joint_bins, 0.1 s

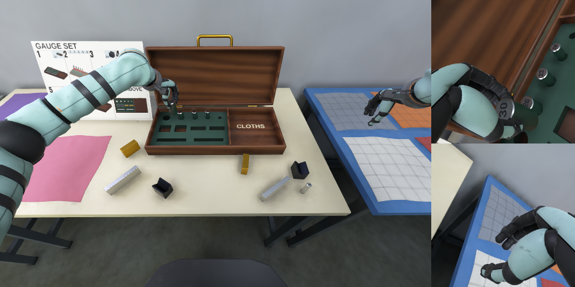R joints 87 100 -84 106 -125 64 -141, 518 -452 182, 1 0 -100, 94 -34 1, 32, tips 13 17 105, 18 62 105, 4 62 105. L joints 75 47 -54 76 85 -73 42, 656 158 127, 0 0 -100, -92 38 0, 23, tips 13 -19 104, 18 -55 106, 3 -55 105. Torso joints 237. Base. Head 0 43. Camera 145 -1 517, 63 0 -77, 0 -100 0

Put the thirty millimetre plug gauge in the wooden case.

128 128 128 128 128 128 128 102 128 128 128 128 128 128 128 128 128 126 128 130 119 129 133 118 26 128 128 128 128 128 128 128 128 128 128 128 128 128 128 128
